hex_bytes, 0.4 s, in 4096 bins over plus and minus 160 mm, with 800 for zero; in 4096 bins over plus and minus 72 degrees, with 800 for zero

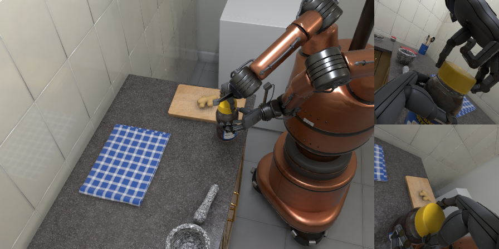R 93 889 857, 1 100 0, -25 0 97, 58, tips 5 7 104, 21 79 107, 8 77 106, -9 37 47. L 94 948 856, -90 20 38, 39 0 92, 75, tips 11 5 104, 17 -85 106, 4 -81 107, -12 -80 103. Camera 1106, -4 75 65, 100 5 0

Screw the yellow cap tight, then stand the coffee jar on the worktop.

7FA80280080080080076B78F6EB86980D8467FB8108A48328008008008008008008008008004308008008008047F67F1800800800800800800
